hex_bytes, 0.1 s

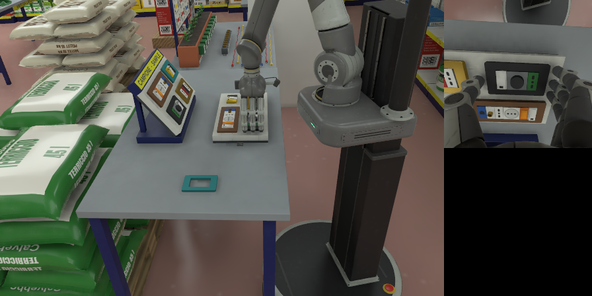R 75 713 1298, 1 100 -1, -10 -1 -100, 136, tips 0 -82 176, 30 77 178, 0 77 178, -30 78 178. Base. Camera 773, -4 55 84, 100 7 0

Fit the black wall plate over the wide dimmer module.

7C9878782801803858302800800800800800800800800800800800800800800800
